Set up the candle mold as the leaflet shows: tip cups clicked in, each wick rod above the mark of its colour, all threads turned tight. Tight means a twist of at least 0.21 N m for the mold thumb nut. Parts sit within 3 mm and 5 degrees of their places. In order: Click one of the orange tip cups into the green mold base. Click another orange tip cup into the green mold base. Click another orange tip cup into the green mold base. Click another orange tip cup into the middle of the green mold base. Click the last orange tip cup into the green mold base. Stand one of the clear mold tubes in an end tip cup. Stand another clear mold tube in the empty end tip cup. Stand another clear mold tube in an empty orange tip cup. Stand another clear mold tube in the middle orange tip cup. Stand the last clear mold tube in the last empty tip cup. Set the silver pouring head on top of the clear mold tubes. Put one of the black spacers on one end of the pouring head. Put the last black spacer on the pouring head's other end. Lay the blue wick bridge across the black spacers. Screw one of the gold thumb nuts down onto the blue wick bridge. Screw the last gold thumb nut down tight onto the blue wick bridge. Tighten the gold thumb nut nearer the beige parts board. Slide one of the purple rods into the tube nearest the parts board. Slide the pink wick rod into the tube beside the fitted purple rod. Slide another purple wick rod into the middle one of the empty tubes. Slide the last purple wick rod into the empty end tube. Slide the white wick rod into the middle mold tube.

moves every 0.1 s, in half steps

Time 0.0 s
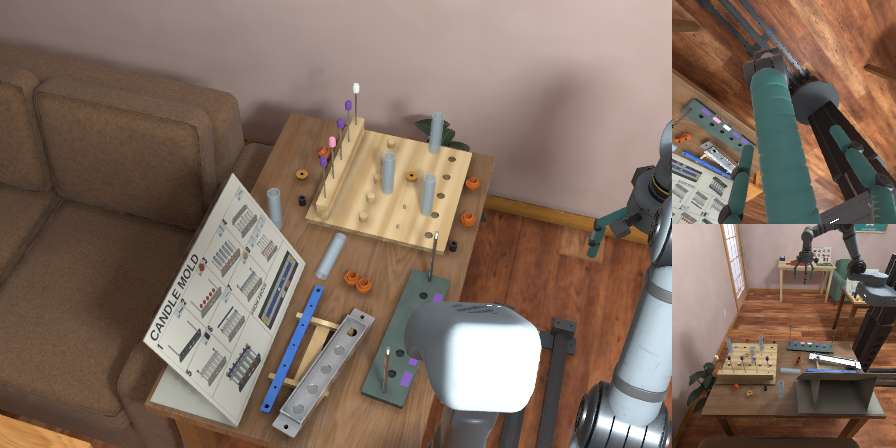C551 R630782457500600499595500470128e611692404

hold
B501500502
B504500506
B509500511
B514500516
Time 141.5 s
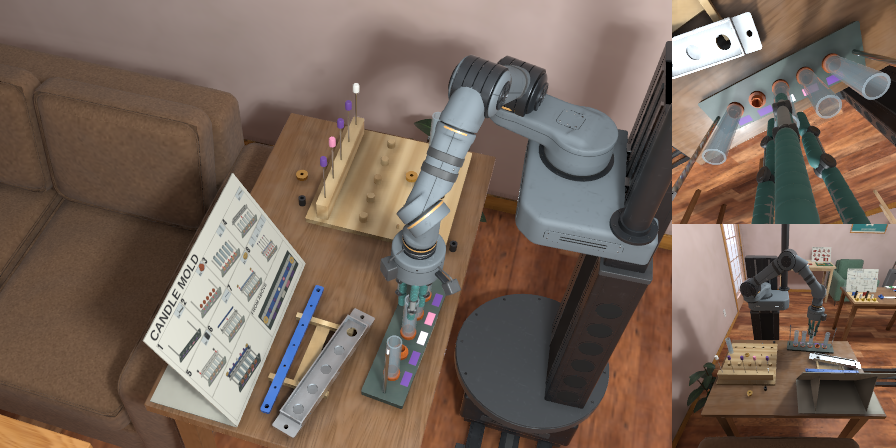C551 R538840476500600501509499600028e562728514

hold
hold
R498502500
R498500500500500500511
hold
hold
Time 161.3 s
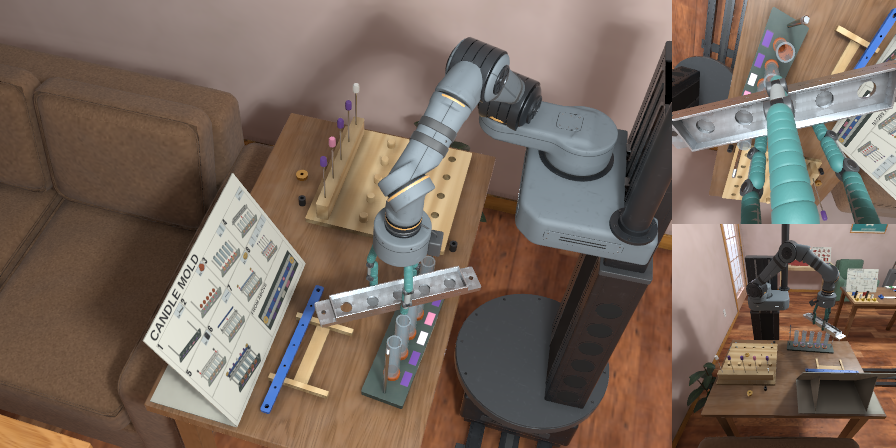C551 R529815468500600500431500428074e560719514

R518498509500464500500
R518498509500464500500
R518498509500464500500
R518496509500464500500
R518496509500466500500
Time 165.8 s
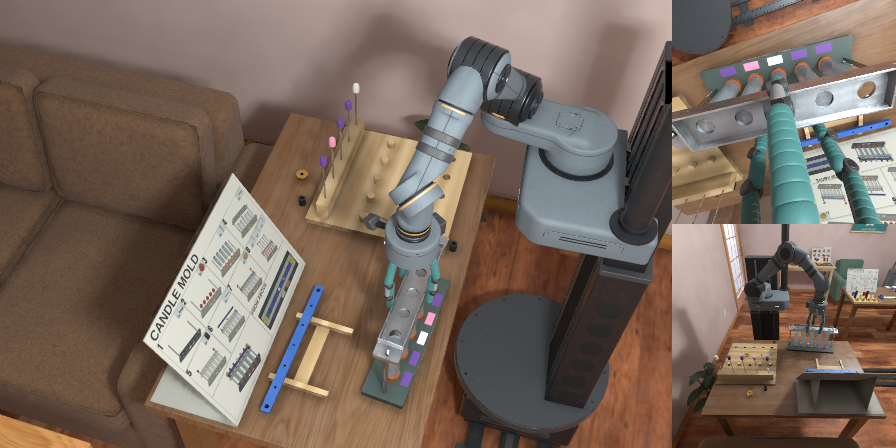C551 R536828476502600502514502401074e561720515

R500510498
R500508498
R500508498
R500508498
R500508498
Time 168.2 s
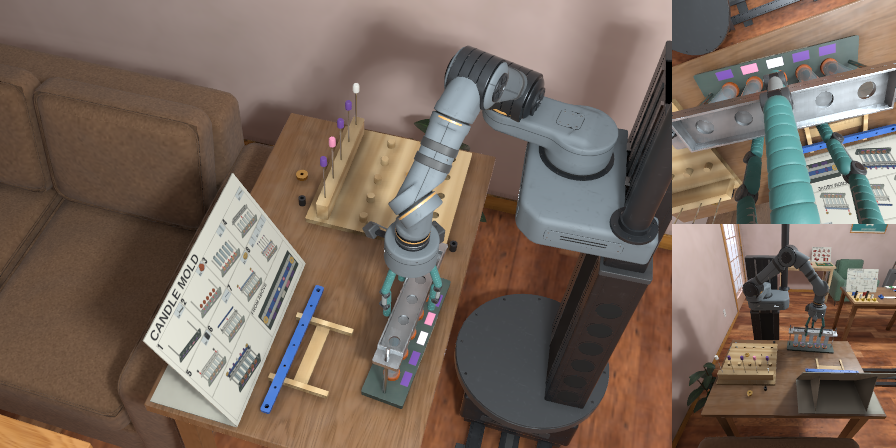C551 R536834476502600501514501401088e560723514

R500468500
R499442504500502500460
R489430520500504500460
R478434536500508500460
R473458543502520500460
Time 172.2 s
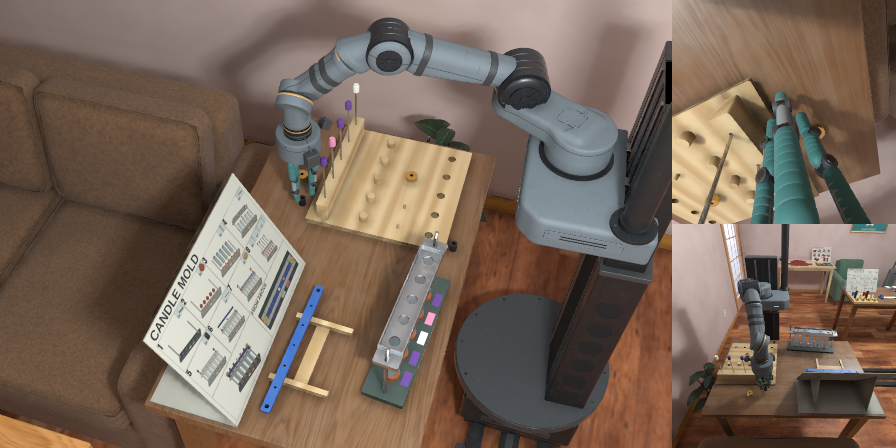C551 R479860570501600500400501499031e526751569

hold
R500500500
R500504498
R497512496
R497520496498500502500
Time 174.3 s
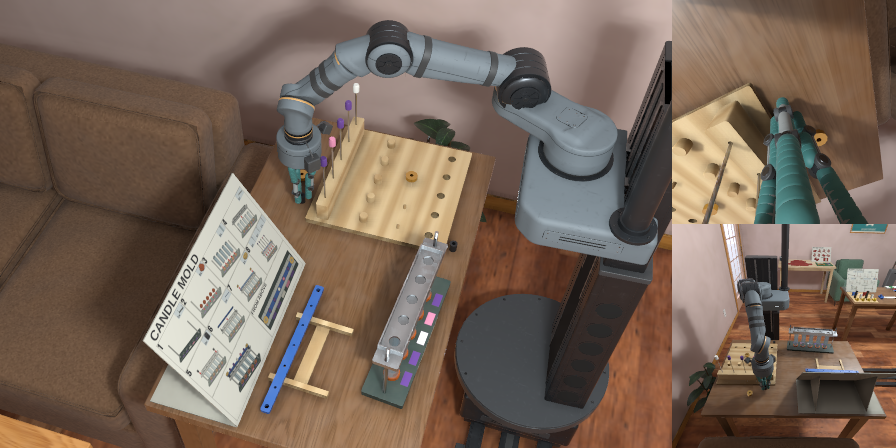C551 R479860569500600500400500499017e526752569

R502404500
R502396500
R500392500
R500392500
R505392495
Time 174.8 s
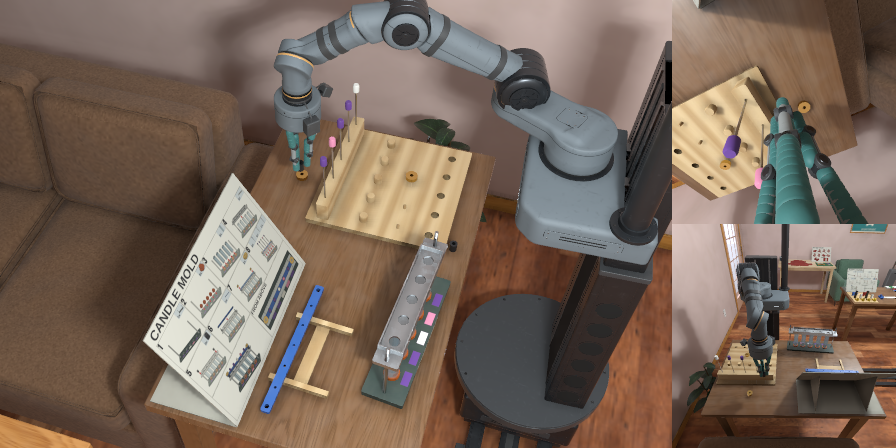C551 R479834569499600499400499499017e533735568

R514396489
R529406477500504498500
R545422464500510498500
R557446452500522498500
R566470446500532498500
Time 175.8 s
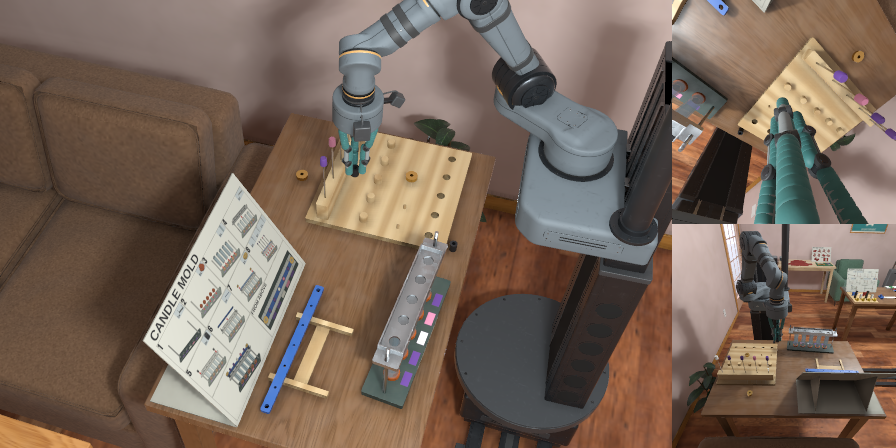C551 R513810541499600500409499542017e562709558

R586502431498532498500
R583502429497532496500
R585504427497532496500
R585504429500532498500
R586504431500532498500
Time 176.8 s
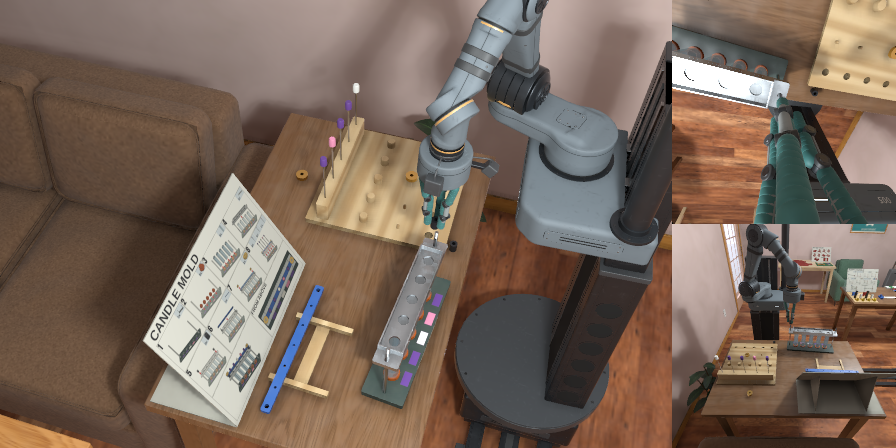C551 R551814511500600500441500580017e580703548

hold
hold
hold
R502502500
R506504499
R508506497
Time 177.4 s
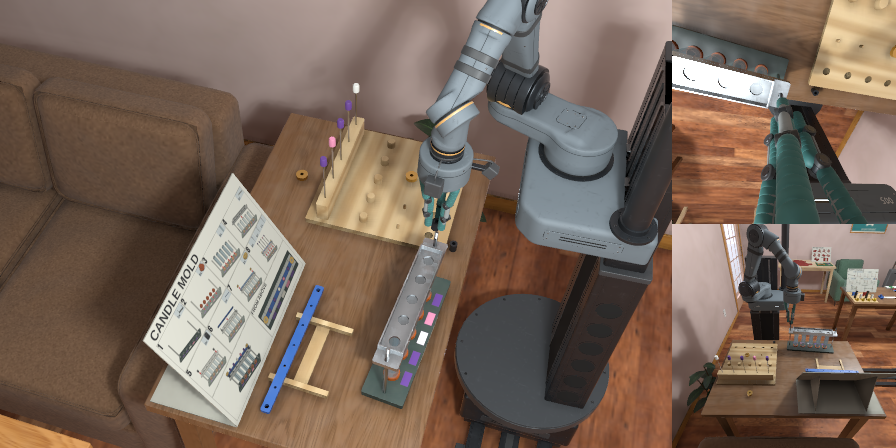C551 R551814510500600500441500580017e579703547

R506508497
R504510499
R502512500
R500512500
R498510500
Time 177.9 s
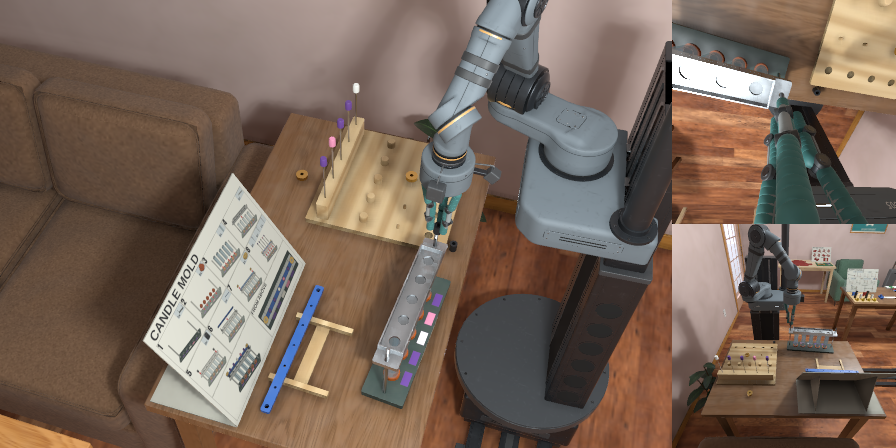C551 R553817510500600500441500580017e579704545

R500510500
R500510500
R500510500
R500512500
R500512500
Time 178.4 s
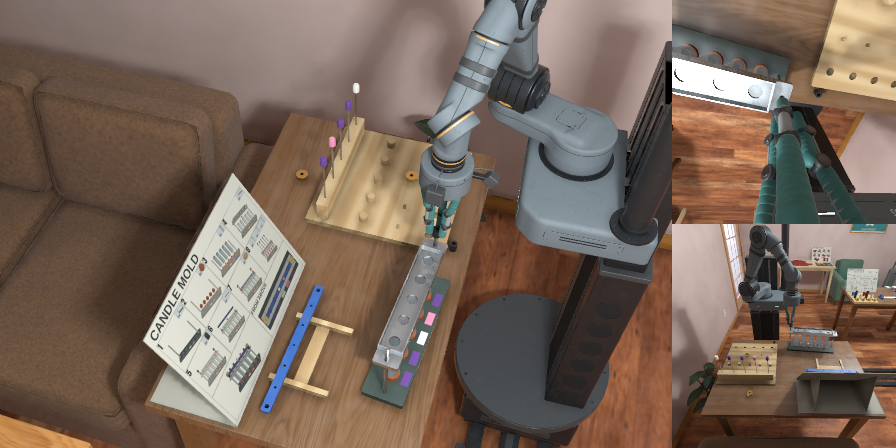C551 R552820510500600500441500580017e577705544

R500510500
R500510500
R500512500
R500512500
R500510500
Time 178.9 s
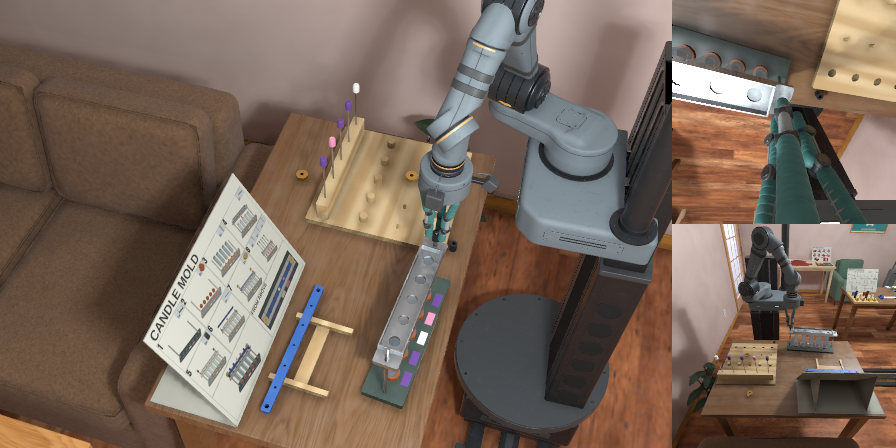C551 R552823510500600500441500580017e576706542

R500510500
R500510500
R500510500
R500510500
R500512500
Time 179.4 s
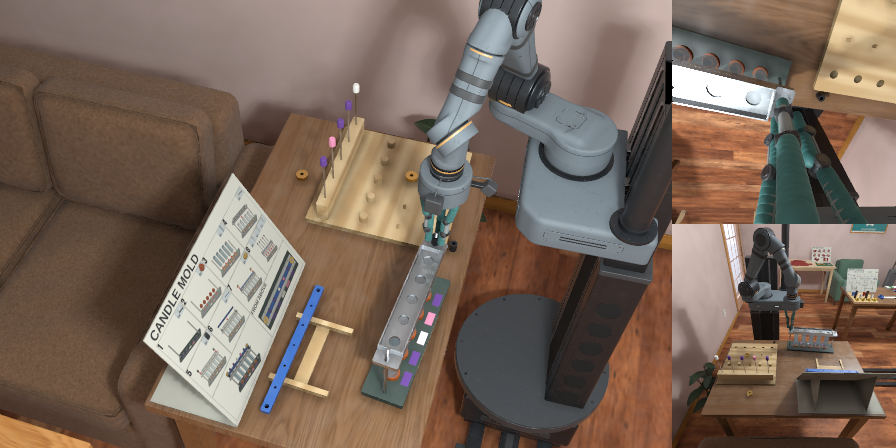C551 R552826510500600500441500580017e575707540

R502512500
R500508500
R500504500
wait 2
R500500500
R500498500500500500510
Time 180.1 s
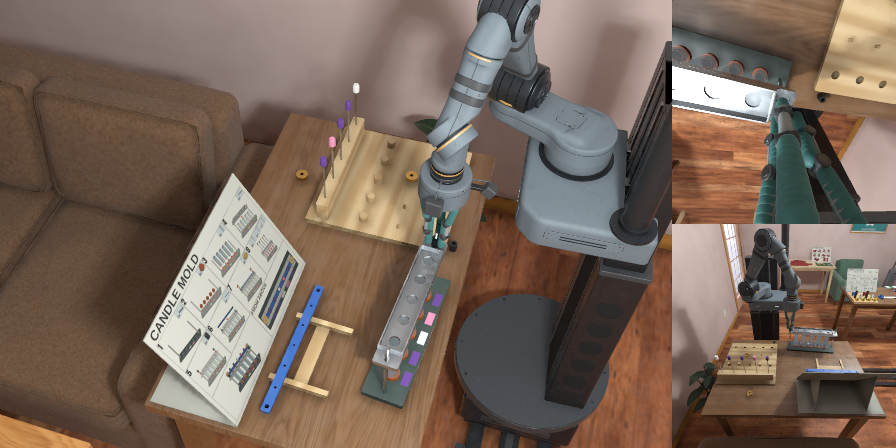C551 R553828510500600500441500580017e574707539

hold
hold
hold
R500494500
R503468504
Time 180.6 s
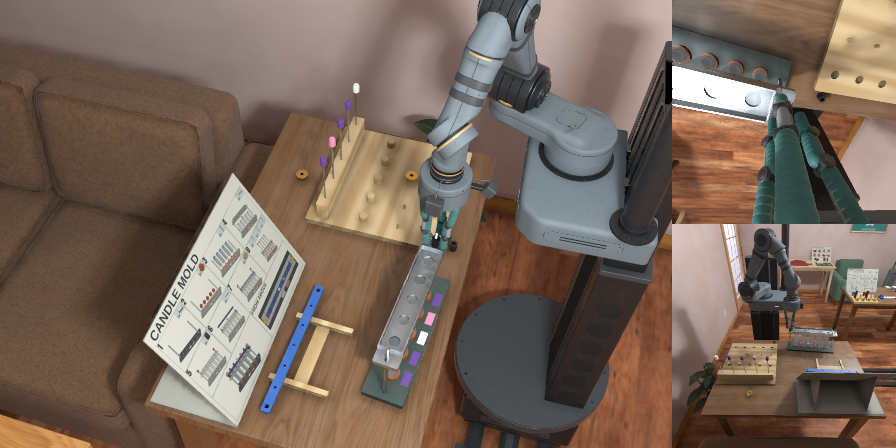C551 R553827510500600500441500580027e575707540

R508442511500498500504
R519450529500488500500
R528472546500478500500
R537498561500468500500
R544516570502464500500e538498544
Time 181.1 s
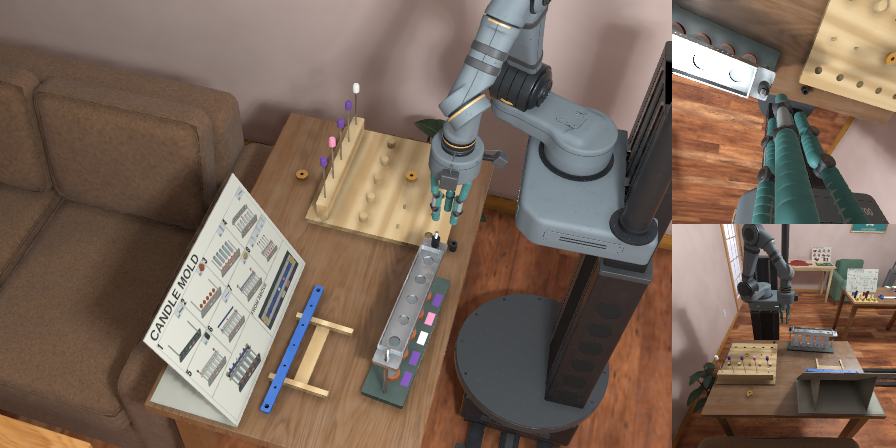C551 R558818519499600499429500570027e584702553

R544532568502464500500e534506533
R539544560500466500500e521510517
R528562546500476498500e503520495
R517576530500490498500e485536474
R509584515e471548460
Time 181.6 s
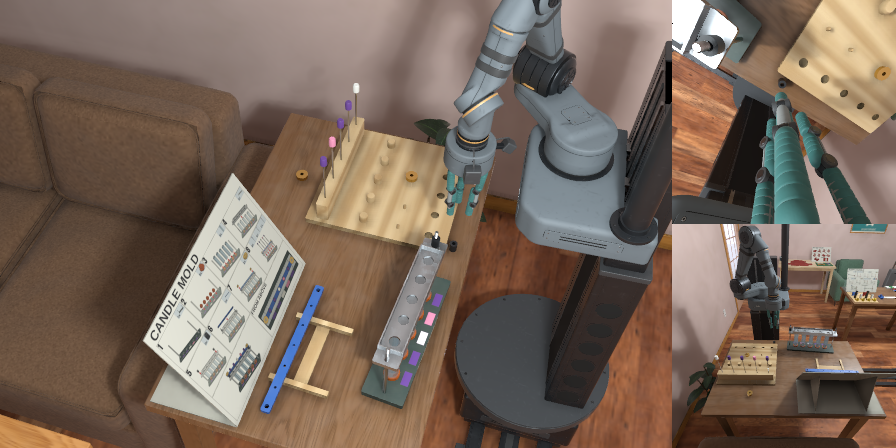C551 R568833534500600499413500550031e588707555

R503586506e458554454
R500588500e451558451
R498584498
R498570500
R500554500
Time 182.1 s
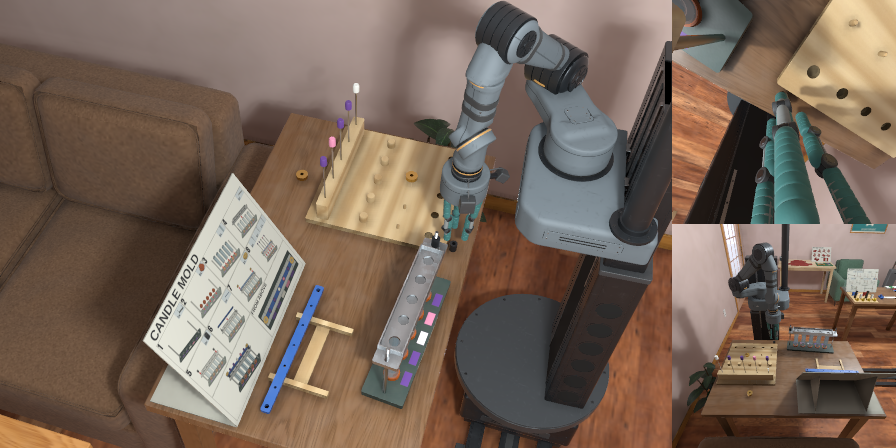C551 R568854535500600500413500550031e576724543

R500528498
R500508498
hold
hold
hold
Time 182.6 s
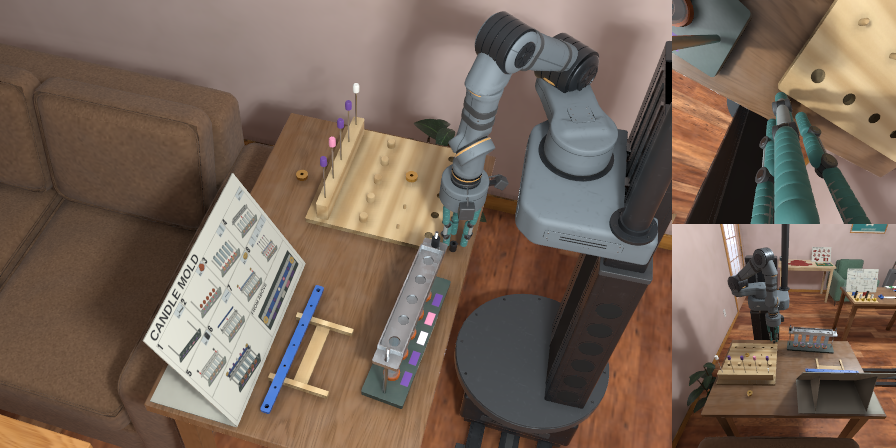C551 R568860534500600499413500550031e577728543

hold
R500510502
R500522502502498500500
R500524502
R498520500
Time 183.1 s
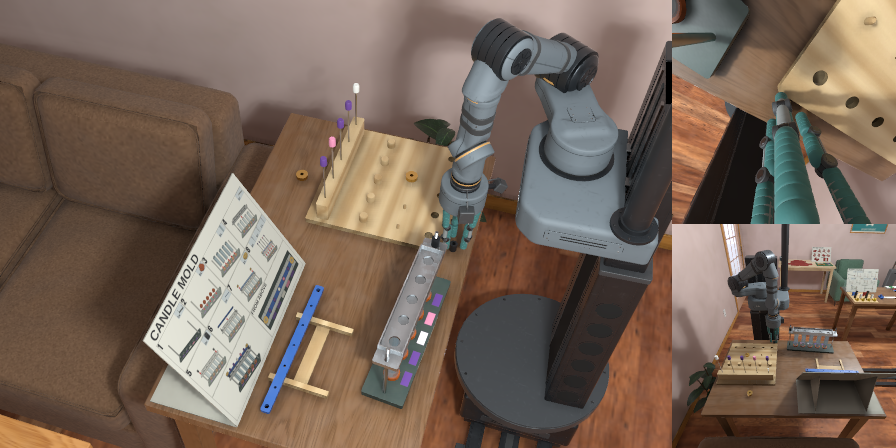C551 R568863535500600500413500549031e575731541

R500512500
hold
hold
R500500500500500500478
hold
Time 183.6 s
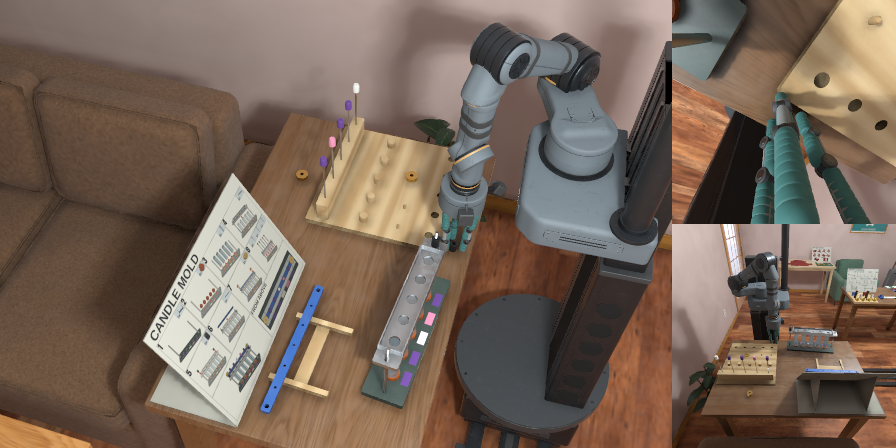C551 R568865535500600500413500549030e575732541

R500500500
hold
hold
hold
hold
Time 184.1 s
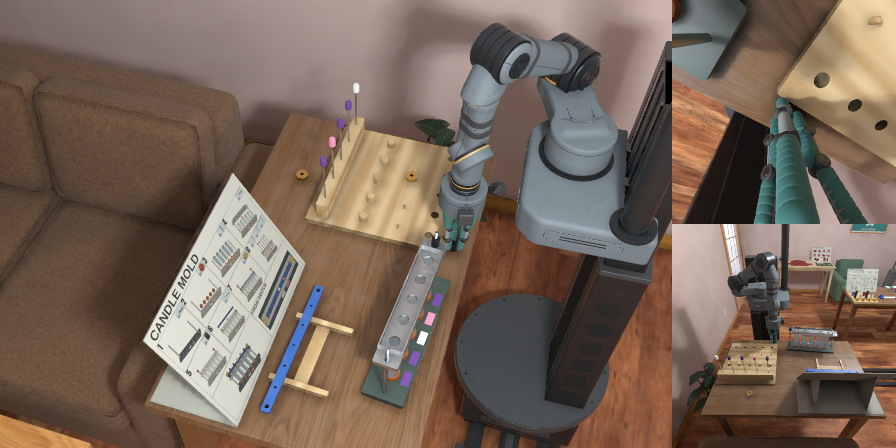C551 R568865535500600500413500550016e575732541

hold
R500466500
R500434500e499434506
R500426500e490424500
R502430500e495430505
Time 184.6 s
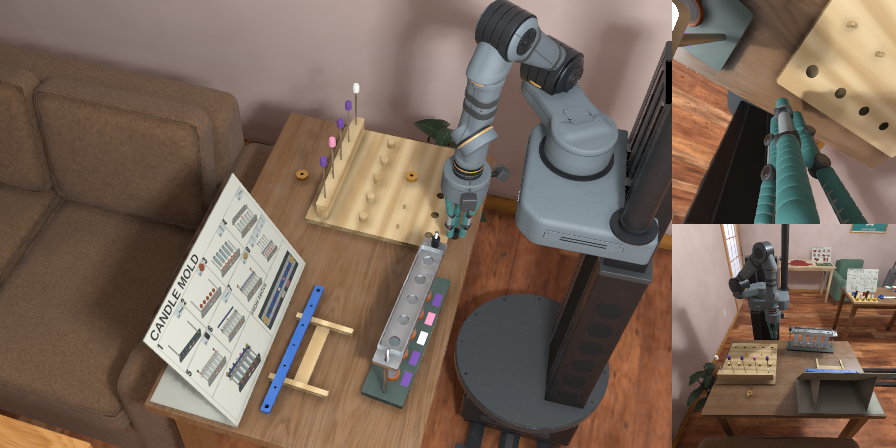C551 R568851535499600499413500549016e576721543

R502430500e518436523
R502416502e552438554
R500400502e576442576
R500394498e578454576
R494396491
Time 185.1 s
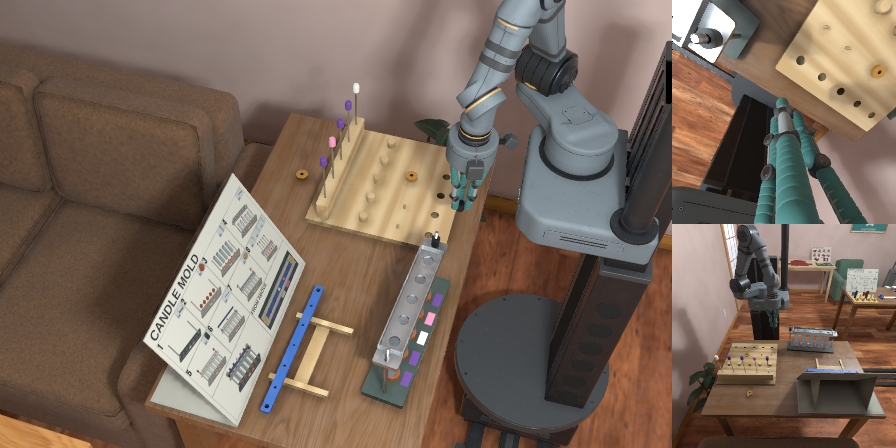C551 R568825534499600499413500550016e591705558

R479404473502502498500
R464416455502506498500
R451442437502508498500
R443466424500510500500
R437486415500510502500
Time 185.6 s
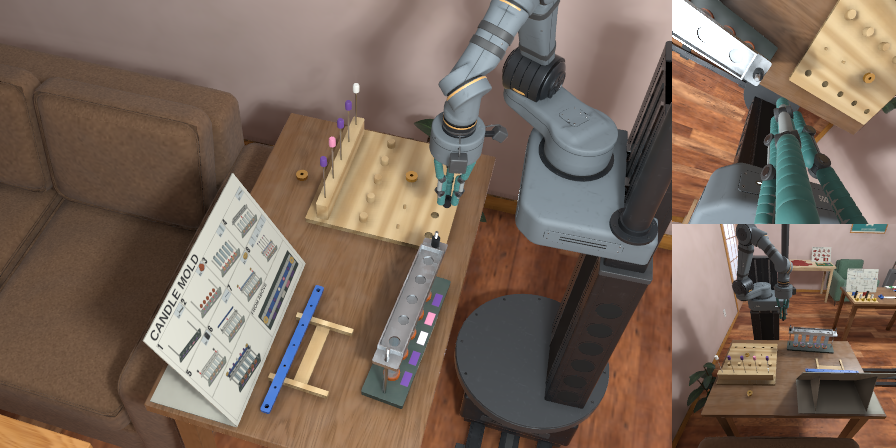C551 R556808519500600500417500555016e589702559

R436498411500510502500
R440502409498510502500
R444504408498510502500
R450504407498510502500
R453502404498512502500
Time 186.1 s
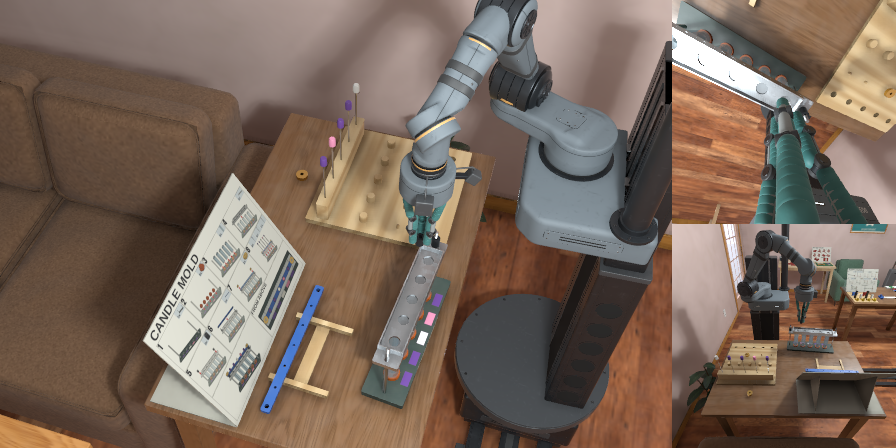C551 R541809494501600501423500563016e573709538

R457502400498512502500
R463504399498512502500
R465504398498512502500
R467504398498512500500
R469504398498512500500
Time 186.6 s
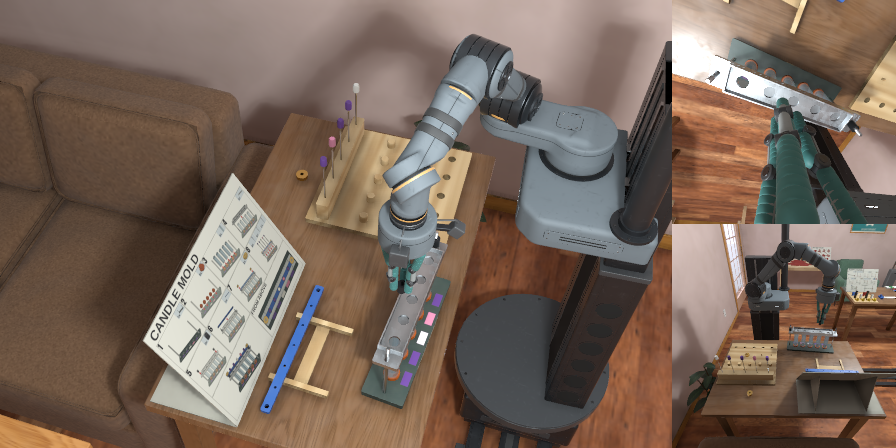C551 R530810466501600501431500572016e561718515

R469504398496512503500
R469504400496512503500
R471504410498512502500
R479512435498508502500
R487520462498504502500
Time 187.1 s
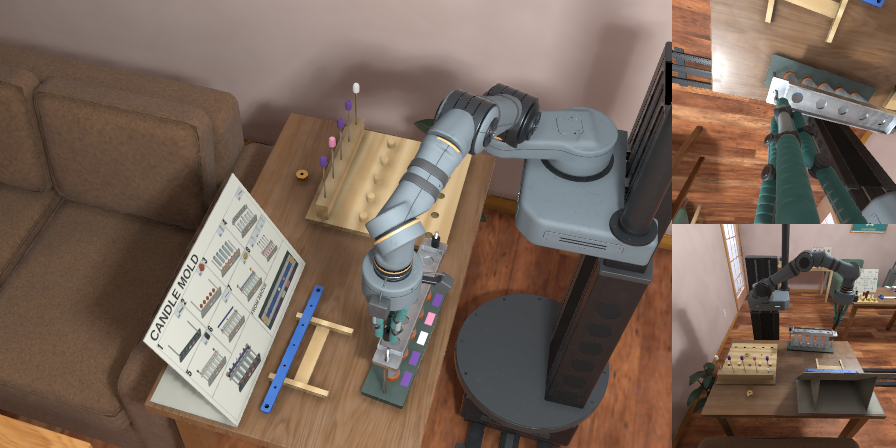C551 R524812443501600500438500578016e554729493

R493512485
hold
R500500500
hold
hold
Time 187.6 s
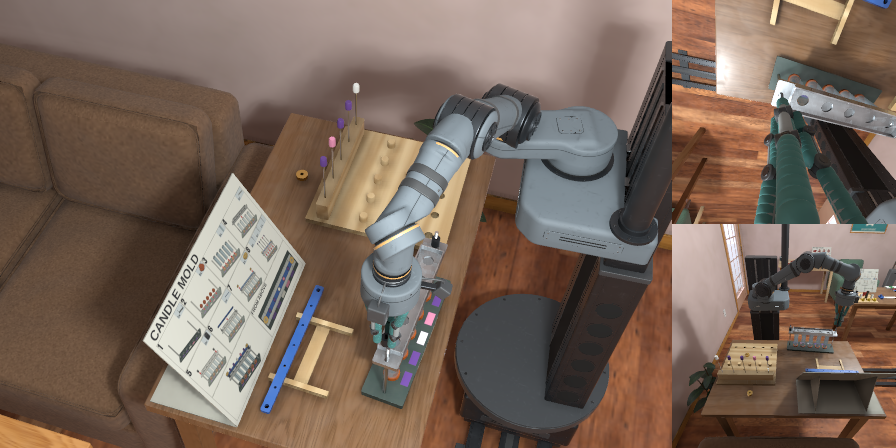C551 R523813442500600499438500579016e554730492

R502504500
R506508499
R508508499498500500500
R506508499
R504508499
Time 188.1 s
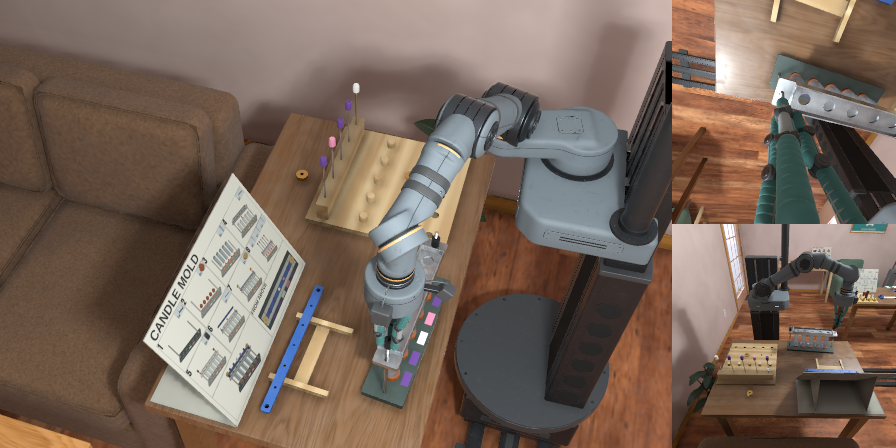C551 R524815441500600499438501579016e554730492

R502510498
R500512500e498510502
R500512500e498512502
R500510500
R500510500
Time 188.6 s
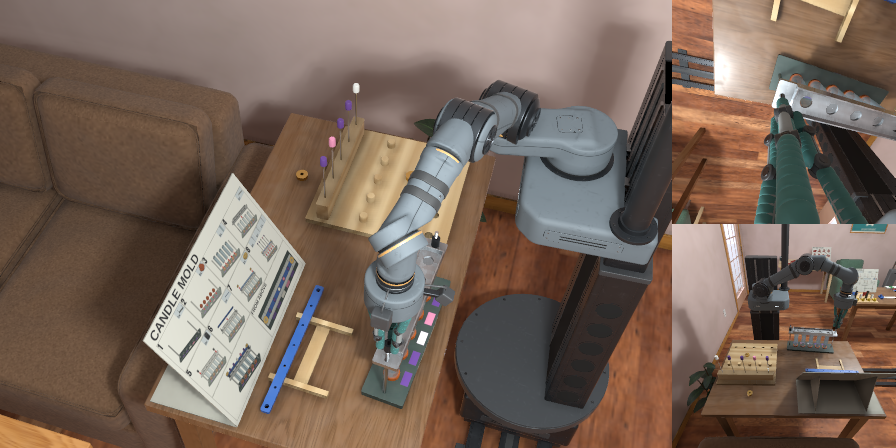C551 R524818441500600499438501579016e554733492

R500512500
R500512500
R500510500
R500510500
R500512500
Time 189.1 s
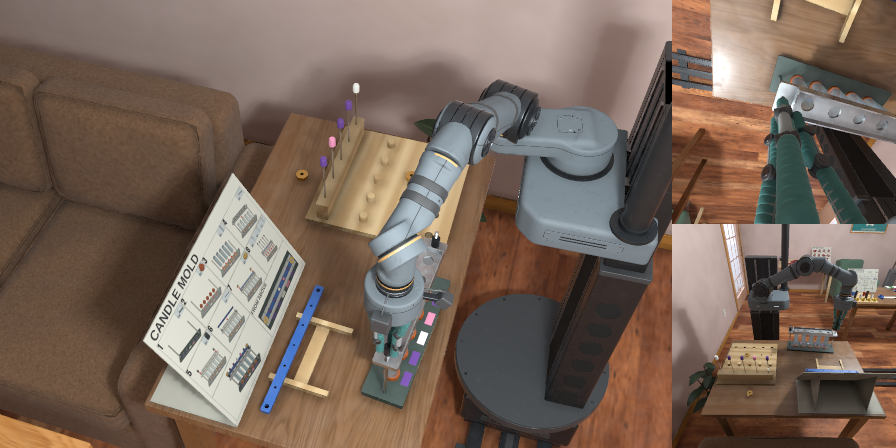C551 R524821441500600499438501579016e554734492

R500512500
R500512500
R500510500
R500510502
R500510502
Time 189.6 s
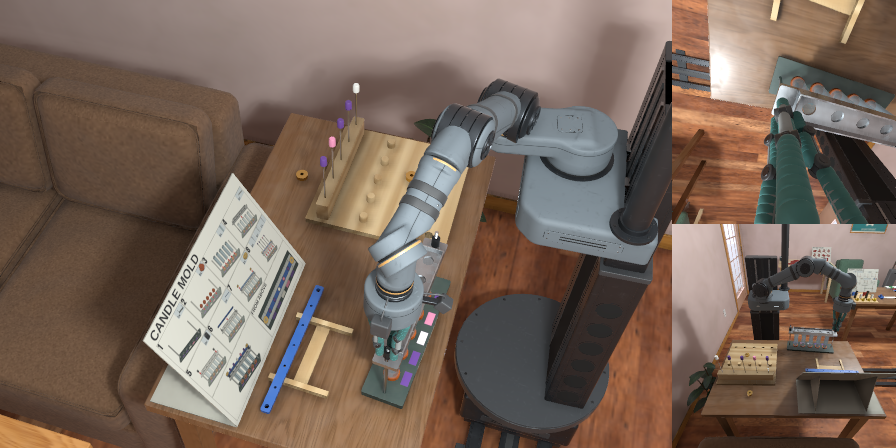C551 R524825441500600499438501579016e554735492

R500512500
R500512500
R500512500
R500510500
R500510500
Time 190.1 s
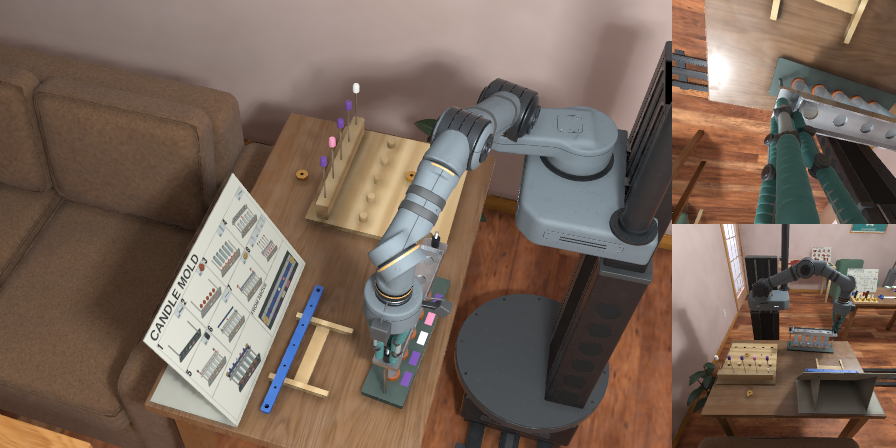C551 R524828441500600499438501579016e553737491

hold
hold
hold
R500500500500500500511
hold
hold
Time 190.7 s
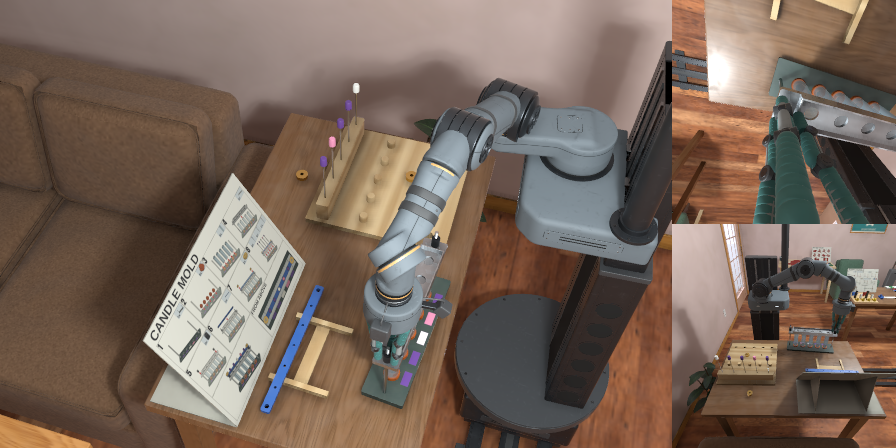C551 R524828441500600498438501579025e553737491

hold
R500494500
R498466502
R493438505500500500518
R472442517500506500500
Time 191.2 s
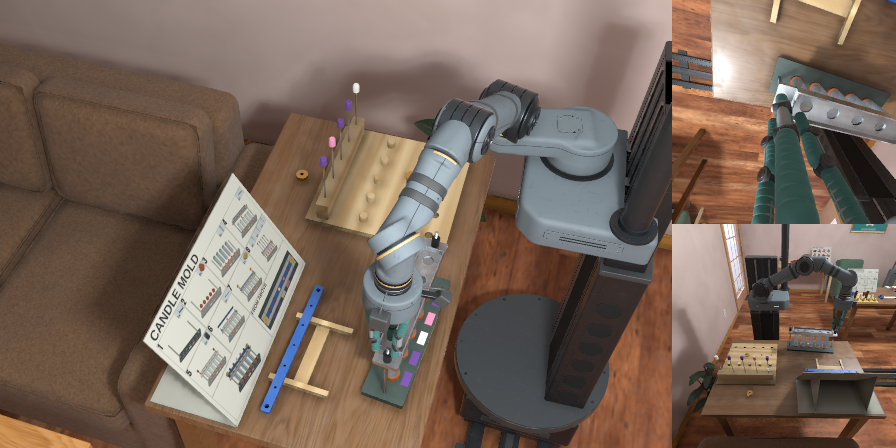C551 R524821442500600498438501579027e554733492

R448466529502514500500
R433510538502520500500
R428550541502524500500
R426568541500526500500
R426570541500524500500
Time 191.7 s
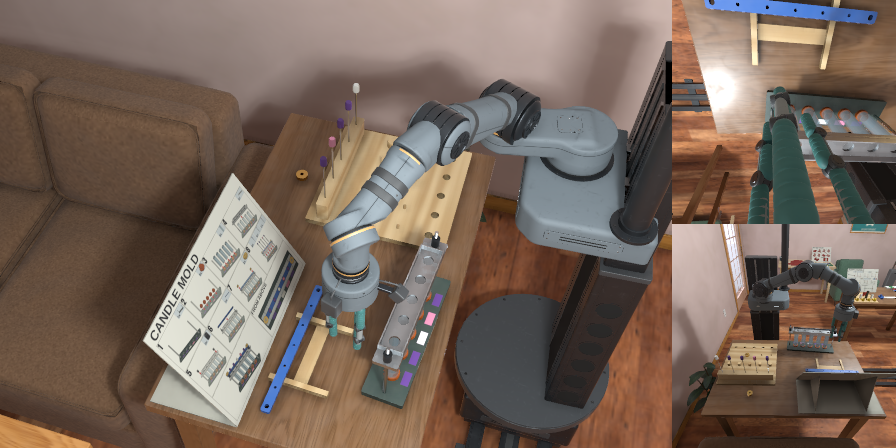C551 R505827453500600499456501590045e544738496

R426570541500522500500
R426570541500522502500
R426570541500522502500e456564516
R427572539498522502500
R437572535498520502500
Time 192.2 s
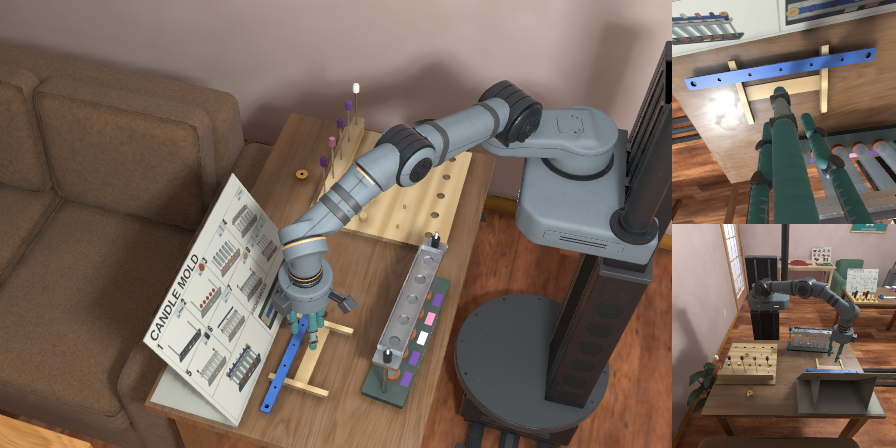C551 R485847464501600500476500597045e530755498

R450570527500516502500
R470560513
R487548504
R496526501498500502500
R498508500
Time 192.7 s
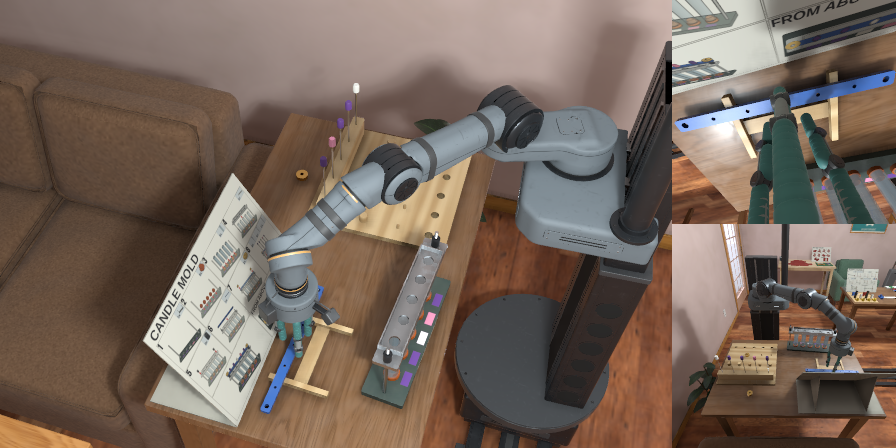C551 R479859467500600500482500598045e525767499

hold
hold
hold
R500514498
R500528498
R500530498
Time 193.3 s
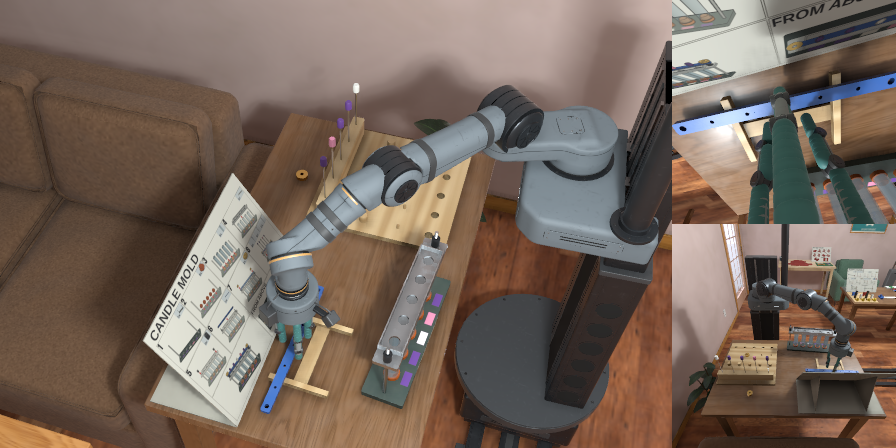C551 R479862467500600500481500598045e525769498

R500524500
R500514500
hold
hold
R500500500500500500475
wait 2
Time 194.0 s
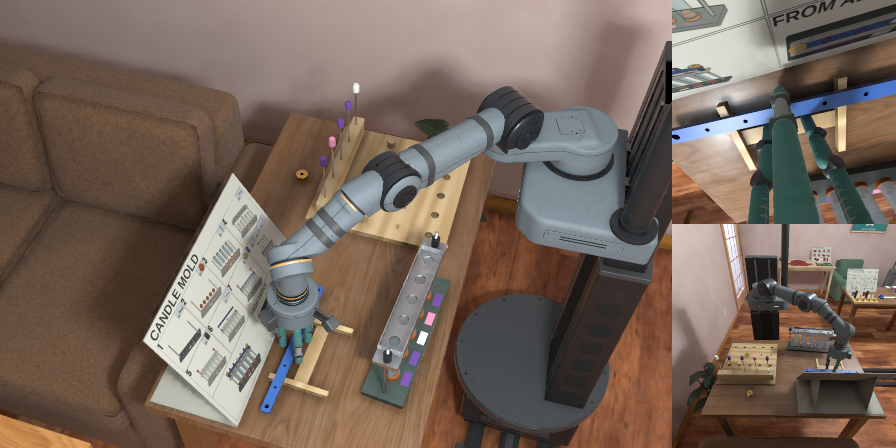C551 R479866467500600500482500598045e525771498

hold
hold
hold
hold
hold
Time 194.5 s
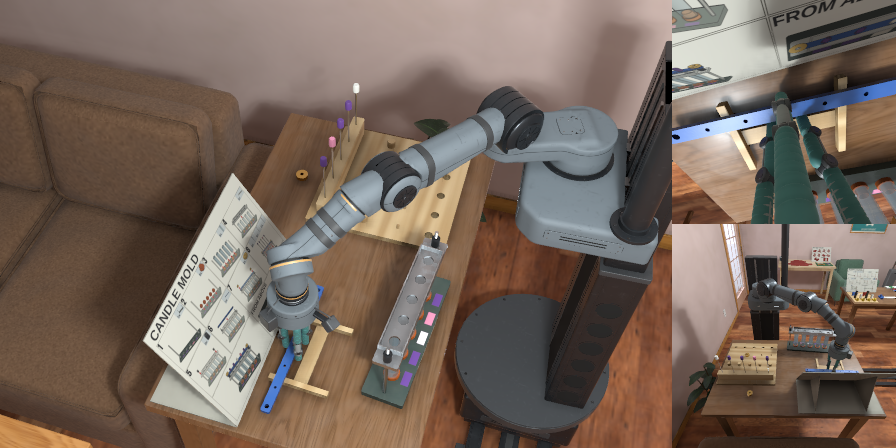C551 R479866467500600500482500598031e525771498

hold
hold
hold
hold
R506470501
R516442501
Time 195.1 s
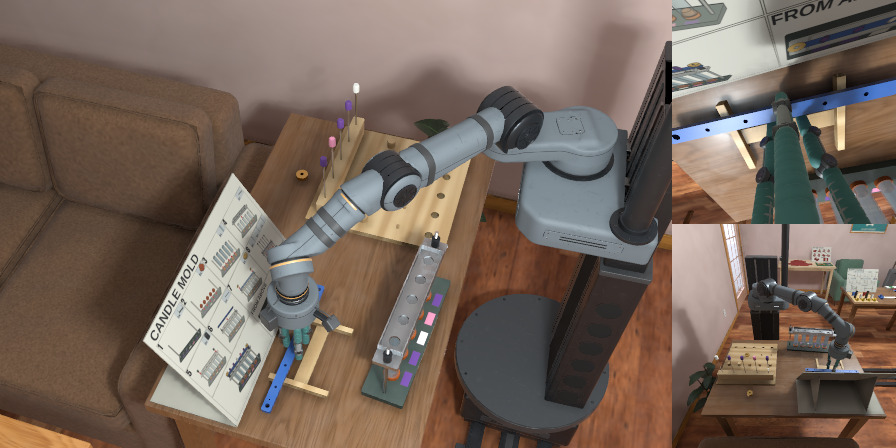C551 R479864467500600500482500598030e525769498

R544430507
R571432512e542420533
R582436515500502500500e553422536
R584438514e554428531
R585440512501502496500
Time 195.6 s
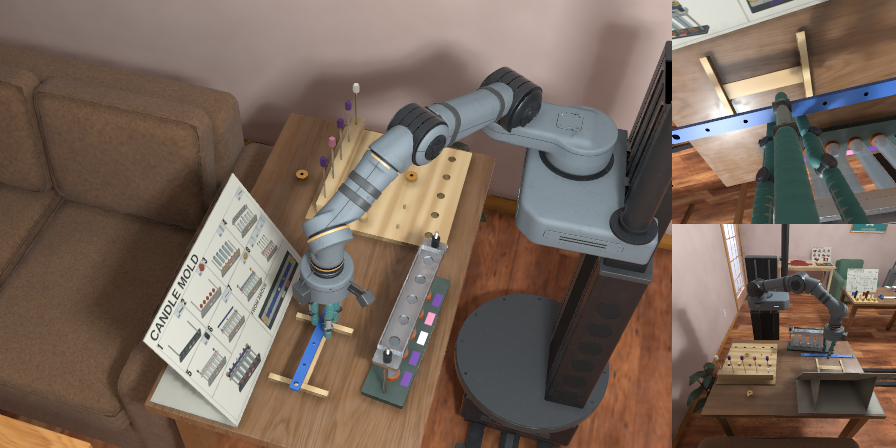C551 R497845470498600499482501598030e538748507

R586440514
R584440514501502496500
R584440514
R583440512502502498500
R583440512
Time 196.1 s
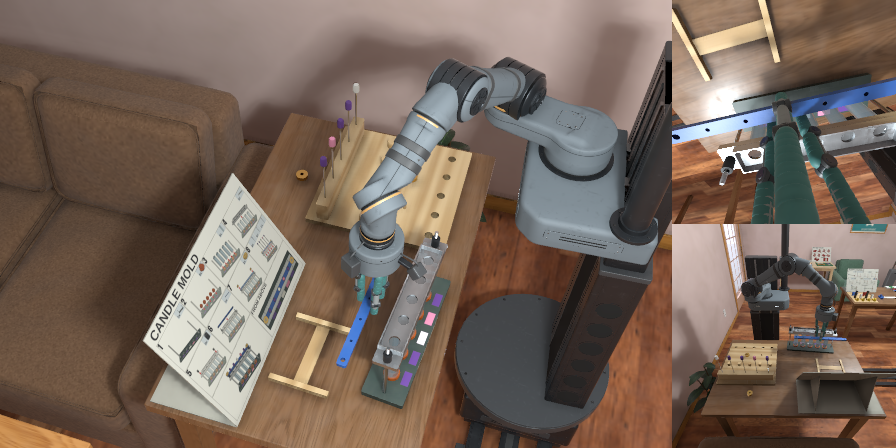C551 R520829473499600499484501599030e554730516

R581440511502502498500
R575446512
R556470509502502498500
R536492506
R516500501
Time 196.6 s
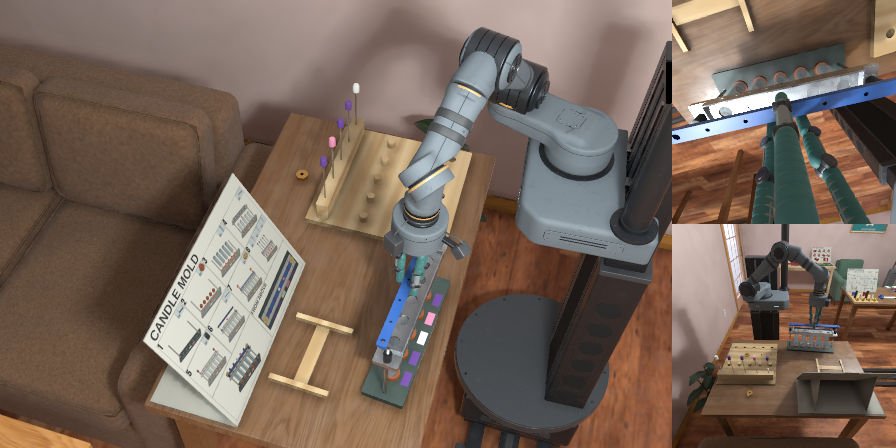C551 R538818476499600500486500599030e566720522

R504500499
R500500500
hold
hold
R504502497
R507504495500502500500
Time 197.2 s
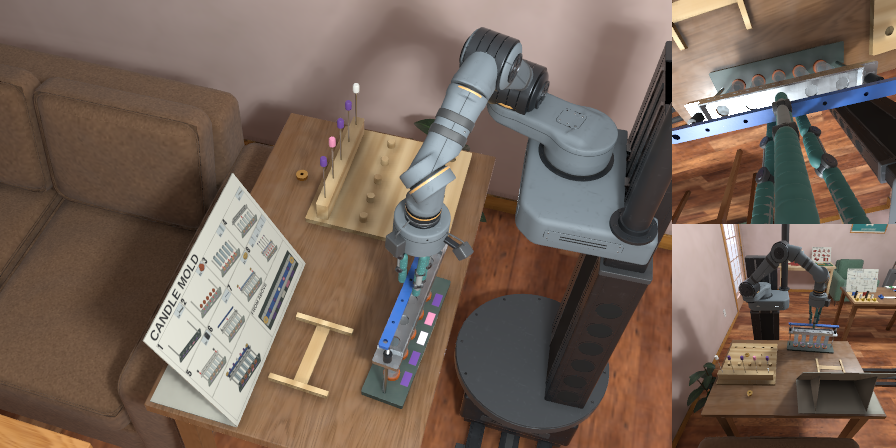C551 R538818476500600500486500599030e566720521

R509504494
R508506497
R504508497
R500510500
R500510500
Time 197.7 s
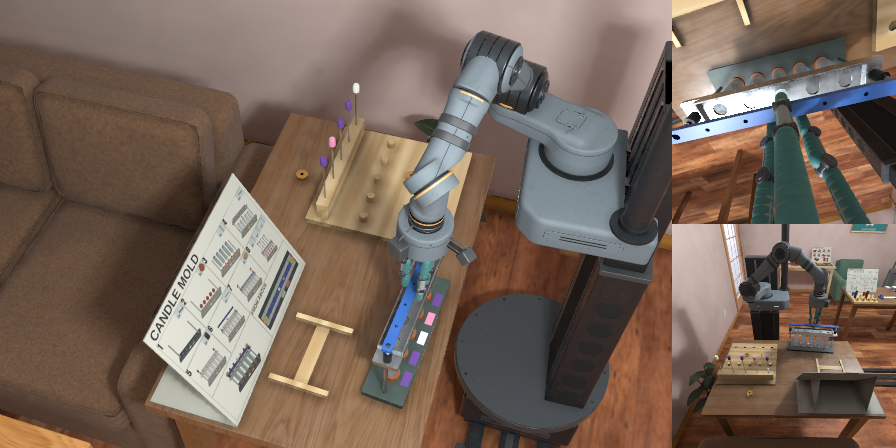C551 R540820475500600500486500599030e567721520

R500510500
R500510500
R500510500
R500510500
R500510502
